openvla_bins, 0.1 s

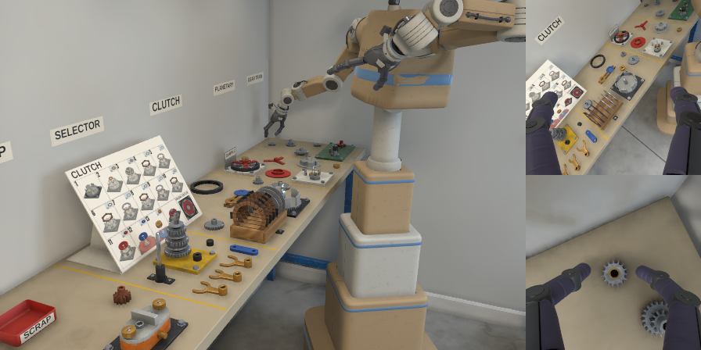R 45 -210 2448, -31 71 63, 77 -20 61, 52, tips 0 -34 146, 0 34 146. L 247 -258 1276, -44 27 86, 90 20 39, 126, tips 0 75 146, 0 -74 147. Base. Camera 1511, 0 -95 -32

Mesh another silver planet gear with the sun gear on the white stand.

128 129 128 128 128 128 106 128 128 128 128 128 128 128 128 128 128 128 128 255 128 128 128 128 128 128 128 128 128
